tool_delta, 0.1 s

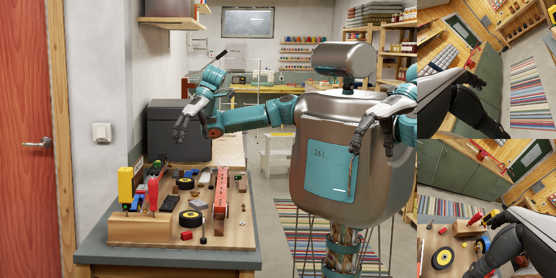R -47 301 1422, 0 100 0, -74 0 -67, 96, tips 15 -12 123, 21 106 124, 4 106 125. L 380 233 984, -16 98 -8, 87 17 45, 96, tips 15 12 123, 21 -106 124, 4 -106 125. Base. Camera 1495, 0 21 98, 100 -1 0

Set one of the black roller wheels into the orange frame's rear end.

R500500522 L500504523500500500500 B500500500
